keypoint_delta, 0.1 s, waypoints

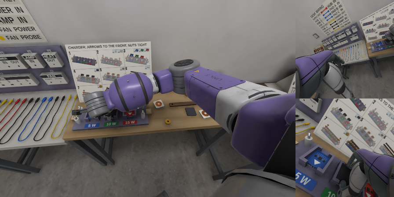R -183 469 316, -2 100 -1, -10 1 100, 28, tips 16 18 107, 16 77 108, 6 45 63, -10 43 56. L -389 123 -134, 0 100 0, 53 0 -85, 96, tips 15 12 123, 21 -106 124, 4 -106 125, -13 -107 122. Base. Head -32 49. Camera 500, 0 75 66, 100 0 0

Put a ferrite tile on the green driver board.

R500502500498500515501500485t500512496i502488496m500500500r500499501 L500500500 B500500500 E501499
